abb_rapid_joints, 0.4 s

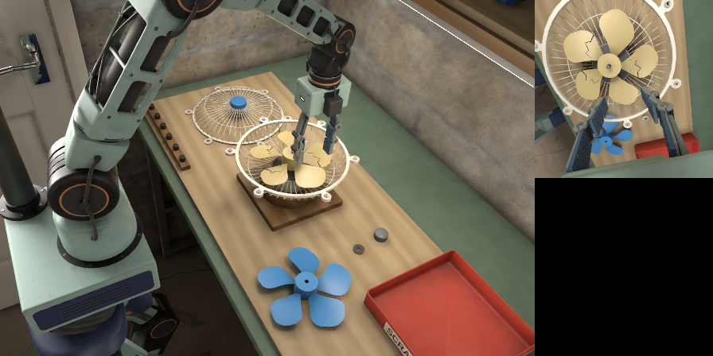R joints 11 26 20 102 -11 54 -77, 510 39 200, 0 0 -100, 100 0 0, 66. Torso joints 393. Base. Camera 7 -619 913, 36 61 -70, 88 -47 5
MoveAbsJ [11.2,25.6,20.1,102.2,-10.9,53.9,-76.6], vmax, fine, tool0;
g_MoveTo 65.7;
Set_torso [393.2];
Set_base [0.0,0.0,0.0];

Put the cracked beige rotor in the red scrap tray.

MoveAbsJ [5.2,26.2,21.1,103.8,-11.5,52.1,-69.2], vmax, fine, tool0;
Set_base [-0.1,-0.2,0.0];
